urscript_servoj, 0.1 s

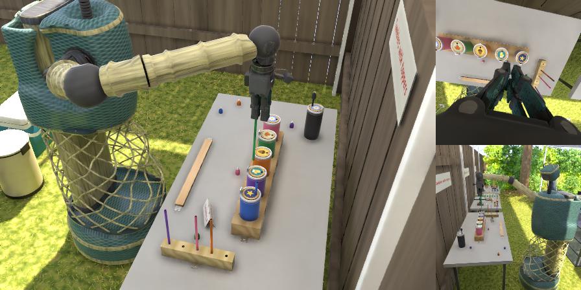R joints 123 42 70 81 113 96 -141, 828 -289 424, 2 0 -100, -4 -100 0, 6. Torso joints 562. Base. Camera 1066 -1313 1147, -27 73 -63, 94 34 -1
servoj([2.1486, 0.7260, 1.2228, 1.4113, 1.9642, 1.6795, -2.4641])
rq_move(241)
set_torso([0.562])
set_base([0.000, 0.000, 0.0000])

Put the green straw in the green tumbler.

servoj([2.1323, 0.6572, 1.2356, 1.4240, 1.9834, 1.6502, -2.4125])
rq_move(246)
set_base([0.000, 0.000, 0.0001])
